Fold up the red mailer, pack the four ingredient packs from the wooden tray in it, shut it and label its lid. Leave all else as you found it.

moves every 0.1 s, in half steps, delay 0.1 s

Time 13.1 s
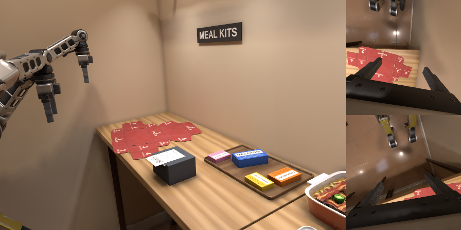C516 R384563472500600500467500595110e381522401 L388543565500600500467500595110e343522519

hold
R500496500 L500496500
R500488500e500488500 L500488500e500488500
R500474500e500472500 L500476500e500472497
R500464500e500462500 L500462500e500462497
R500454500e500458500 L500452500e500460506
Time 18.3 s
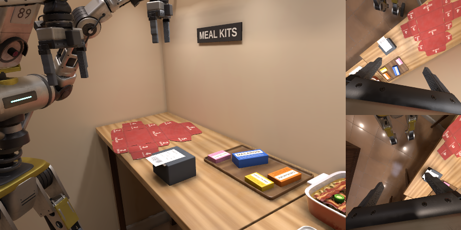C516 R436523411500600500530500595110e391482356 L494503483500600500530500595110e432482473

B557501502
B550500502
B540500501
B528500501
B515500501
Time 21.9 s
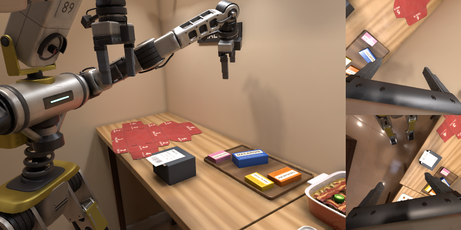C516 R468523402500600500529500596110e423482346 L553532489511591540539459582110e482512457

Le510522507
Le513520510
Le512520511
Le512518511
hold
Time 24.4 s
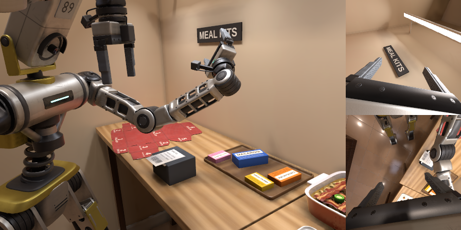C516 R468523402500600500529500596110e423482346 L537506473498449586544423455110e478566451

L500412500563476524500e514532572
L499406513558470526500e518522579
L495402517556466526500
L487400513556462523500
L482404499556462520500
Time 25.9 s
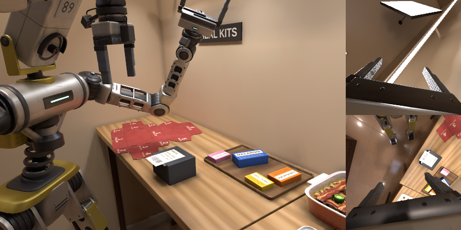C516 R468523402500600500530500596110e423482346 L531470444537424446591541504110e481565511

L522618460563480522500
L521628476563480522500
L518636490564480523500
L516642507564482523500
L512646520565484524500
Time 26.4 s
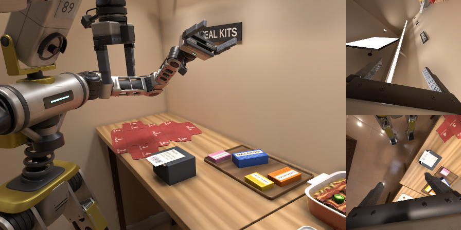C516 R468523402500600500530500596110e423482346 L537503434561475425577543548110e473547533

L506646528564486526500
L499642535564490529500
L495632537564494529500e497478506
L492614534563496527500e510482493
Re501500499 L496580524554498522500e519486483
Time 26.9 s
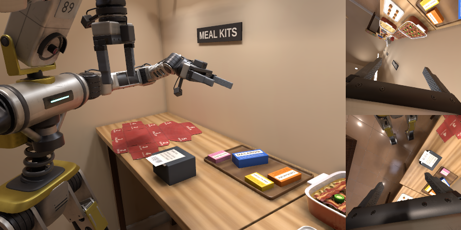C516 R468523402500600500529500596110e423482346 L538541443568535436561521576110e467538540

L499548513541502515500
L501520504523502508500
L500504500
hold
L500500500
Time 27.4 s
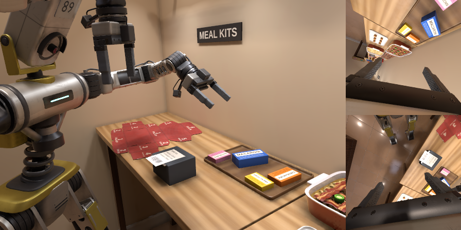C516 R468523402500600500530500596110e424482346 L537553446563561451560503580110e471535536

hold
B507500500
B517500500
B522500500
B515500500
B505500503
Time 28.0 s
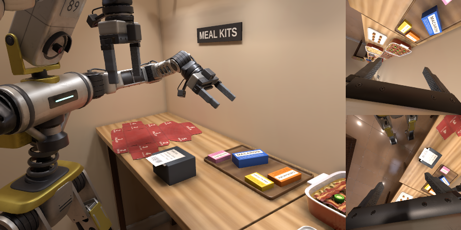C516 R474523400500600500529500596110e429482345 L543553445563560451560503580110e476536535

B499500510
B499500520
B500500530
L503502503 B501500539
R500500503 B502500547
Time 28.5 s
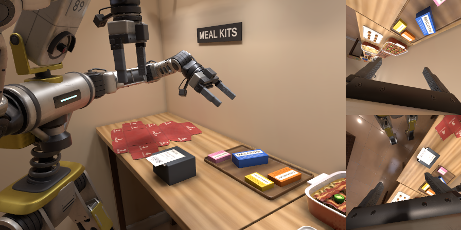C516 R477523404500600500524500597110e435482346 L543553453565560454555503583110e472536539

B503500554
B503500561
L499500501 B502500567
B502500572
B503500576
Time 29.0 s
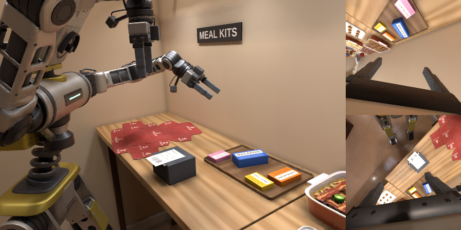C516 R482523424500600500500500600110e459482360 L535553488574560471533503594110e441536555

B503500578
B503501579
B503501579
B503500579
R500500500 B503500577
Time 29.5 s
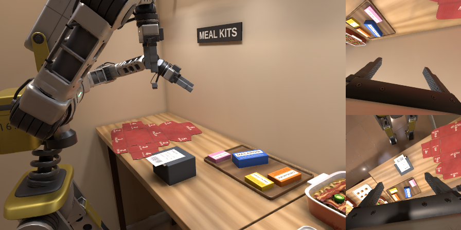C516 R483523448500600500473500596110e476482377 L517553523579560492507503600110e412536563

B503500573
B502500568
B502500563
B502500557
B502500550
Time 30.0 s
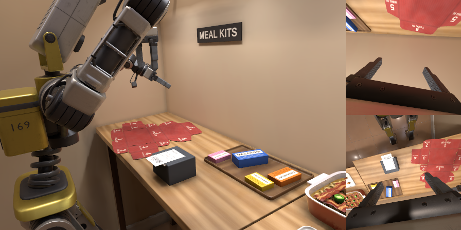C516 R477523471500600500448500585110e489482401 L489553552579560514480503598110e377536562

B502500542
L501500499 B501500533
R501500499 B501500524
L503500500 B500500514
R501500499 L504500499
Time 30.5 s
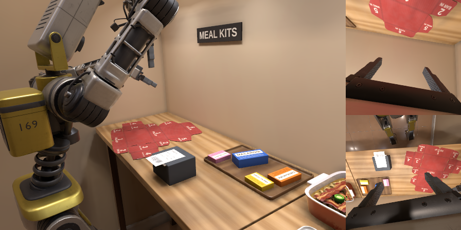C516 R471523482500600500436500577110e494482415 L471553565576560526465503594110e359536557

hold
hold
hold
hold
Re509510506
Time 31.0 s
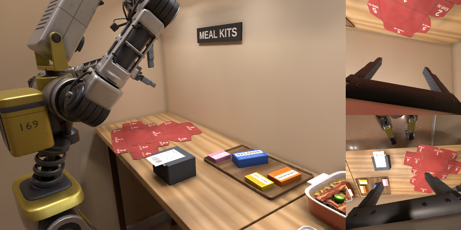C516 R471523483500600500435500576110e494482415 L470553565575560526465503593110e359536557

Re523526514
Re530536521
Re530540524
Re527542526
Re525542529
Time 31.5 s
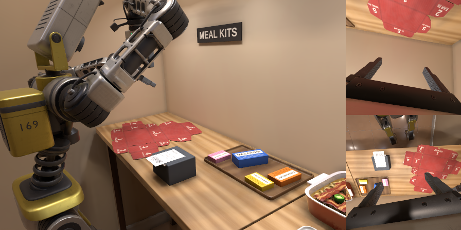C516 R471523482500600500435500576110e500489419 L470553565575560526465503593110e359536557

Re520540528
hold
hold
hold
R502522507500502500493e503502497 L496516510497500509491
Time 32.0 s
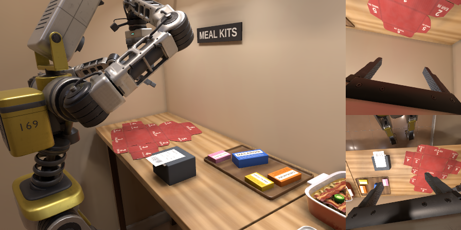C516 R471523482500600500435500576110e504496424 L470553565575560526465503593110e359536557

R504546513500506500480e503500491 L492534520496502516479
R510564518500510500500e501496490 L489548528493502521500
R512576522500512500486e506506497 L485556533492502526486
R512588525500514500500e513524510 L484558534492502528500
R513596527500514500486e514534517 L482560536492504528486
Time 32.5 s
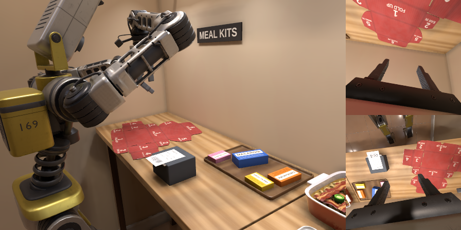C516 R473539487500600500441500581076e504497423 L467564572563574522466502594075e361536557

R512596528500514500500 L482560536492504528500
R512596528500514500485 L482558536492502528487
R512596528500514500500 L482558536492502528500
R513598527500514500486 L484560537492502528486
R515596528501514501500 L482558536492502528500
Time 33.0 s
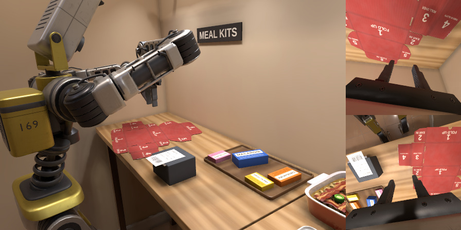C516 R476566495500600499453501588034e508507430 L463581582541590513468501595035e369538558

R513596529503514500485e503542525 L482556536492502528486
R512596528501514499500e498538528 L482556536492502528500
R513594527500514500490 L482556536492502528489
R512588525500512500500 L481556534492502528500
R509580522501512499494 L484550534493502527492
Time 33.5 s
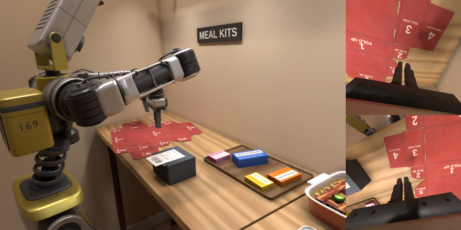C516 R480592502500600499465500594006e508520437 L458597591516599504470500595008e382541558

R507564518501510499500 L486542529495502523500
R506548514500506500500 L488534521495502517500
R504526507500504500500 L493518513
L499504504500500503500
hold
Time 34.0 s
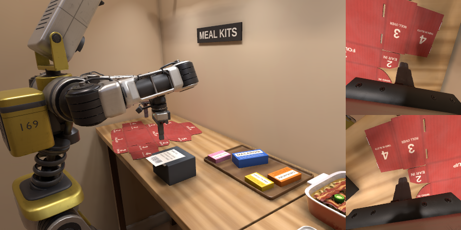C516 R481605506500600500472501596000e507529442 L455605597500600499472501596000e396544555

hold
hold
R499526501 L499528501
R499552501 L496552501
R499556501 L497556500
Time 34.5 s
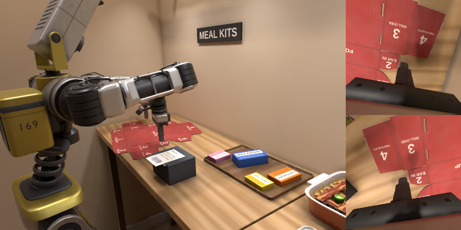C516 R481609506500600500472500596000e507530443 L454609597500600500472500596000e397545555

R499540501 L500540500
R500520500 L501520499
R500506500
hold
hold
R497504509 L503504491
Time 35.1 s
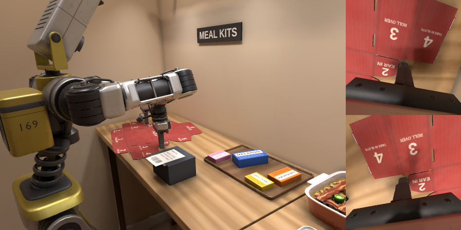C516 R481616506500600500472500596000e506535444 L454616597500600500472500596000e398549554

R497504514 L505504483e490494504
R502504513501496501500 L503504483500498500500
R510504504501494501500 L498504484500494500500
R524504498503490500500 L497504475497490500500
R539504494501486499500 L495506465497486500500
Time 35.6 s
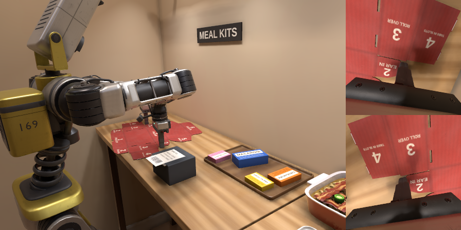C516 R481616507500600499469501595000e506536445 L454616595500600502469499595000e395548555

R545504491501484499500 L492504456497484500500
R546504489500482500500 L492506451494482500500
R542504491500482500500 L493506452494482500500
R538504492501484499500 L496506455496484499500
R531504494501488499500 L498506462496490499500
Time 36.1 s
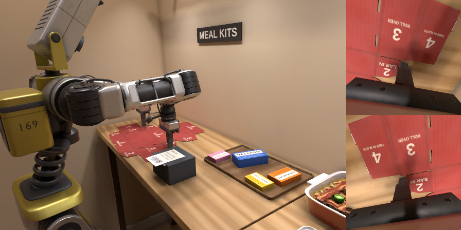C516 R491616504500600499455500589000e509536439 L451616587500600502455498589000e387548557

R521504498 L499506469494494500500
R510504501500498500500
R506504503
hold
hold
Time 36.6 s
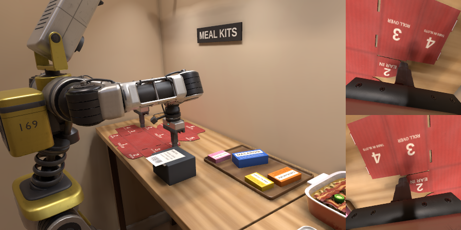C516 R496616503500600500449500586000e510536437 L450616583500600501449499586000e384548557

hold
R499504504 L506504491
R496500507 L507500493497502500500
R494488509 L507488493
R492474511 L510474490
R489462517 L511464483
R488462519 L511466480
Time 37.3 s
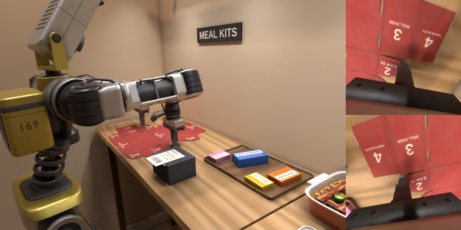C516 R496613504501600498450502587000e510535438 L450612583499600501450498586000e384547557

R496482504e501484496 L503484497
R507508484 L492508514
R512532479 L488532521
R510542484 L492544514e504510499
R497530503 L503532497
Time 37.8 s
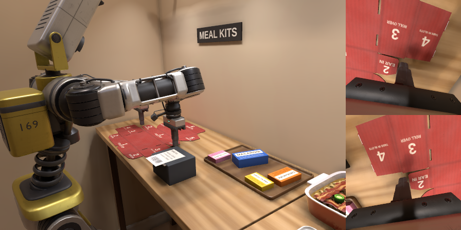C516 R497614502500600500450500586000e511533436 L449614584500600500450500587000e383546557

R490508519501502501500 L511508483499500499500
R486488523507500504500 L512488479493502496500
R490472516513500507500 L510472484487500493500
R485460524520500511500 L517462474483500489500
R479460533521500512500 L521462464479502488500
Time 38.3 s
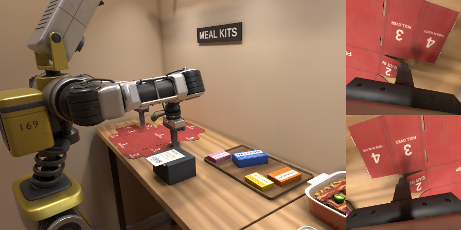C516 R495612505497600505450494587000e511535436 L451612582503600494450506586000e383546557

R474468544520500511500 L526470456479502488500
R470480551519500510500 L530482449481500490500
R473488549513500507500 L527488454487500493500
R474492544507500504500 L525492454493500496500
R475510543 L525512457
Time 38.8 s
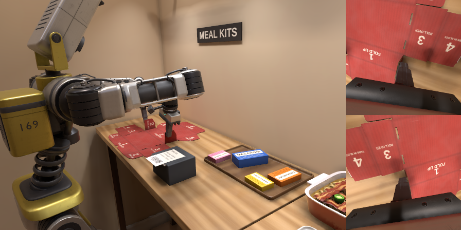C516 R488606516489597520452477584000e511535436 L457606570512597480452523584000e383546557

R477530541 L525530460
R482542533 L519542466
R488546521 L514544477
R493532510 L505532489e506510497
R497510503 Le500496500
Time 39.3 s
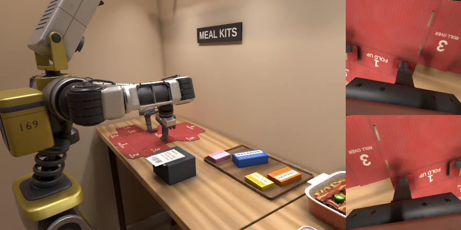C516 R483614525488597521452476584000e505541446 L463614561512597479452524584000e387550556

R501490496 L497490506
R505472489 L493472513
R514460480 L488460521
R515458470 L481458526
R509446453494500497500e521450467 L464446532506500503500
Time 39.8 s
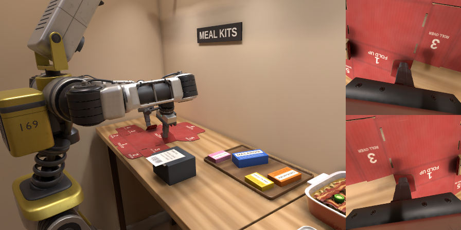C516 R485608522488597521452476584000e507538443 L461608564512597479452524584000e385548557

R499436435489500495500e519440463 L443436534511500505500
R477456417487500493500 L417456523513500507500
R457490406487500493500 L400492512511500508500
R446514406486500492500 L391514501511500508500
R438522412486500492500 L392522491513500507500
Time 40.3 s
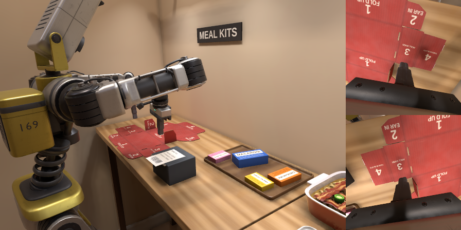C516 R478599499495599510451489586000e513525431 L437599570506599490451511586000e364542558

R434524425487500493500 L402524481511500508500
R435524437489500495500e489492520 L413524475510500507500
R444522451490500496500e486496526 L430522477509500506500
R457516464491500497500e489496520 L447516483506500506500
R477510481e493500513 L474510489
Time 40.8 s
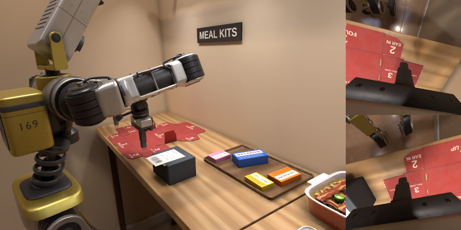C516 R463605483500600501450499587000e511524434 L416605565501600499450501587000e346541553

R494502494e499498501 L493504496
Re500502500 L500500500500500500500
R500500500
hold
hold
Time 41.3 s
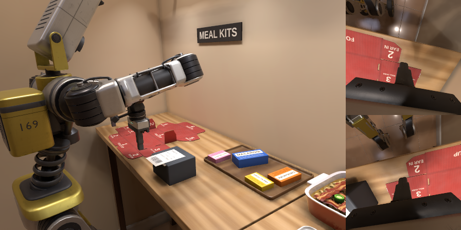C516 R461605482500600500450500587000e510524436 L414605564500600500450500587000e344541552

hold
R497528500 L500528503500502500500
R496552501500502500500 L501552504
R496554501 L500554503
R497540503 L501540499
R494522509 L506522491
